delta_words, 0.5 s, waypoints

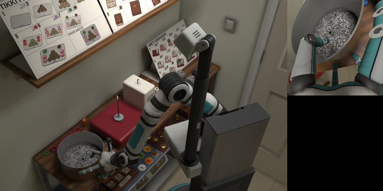R -232 1367 990, -66 64 39, 55 77 -32, 97, tips 0 -39 147, 112 -36 129, 38 53 147, -38 53 147, -111 -36 130. Base. Camera 2286, 0 68 74, 100 0 0

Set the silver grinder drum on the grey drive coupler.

R close 49t500532492i479507514m486481500r513482501l523507515 B500500500
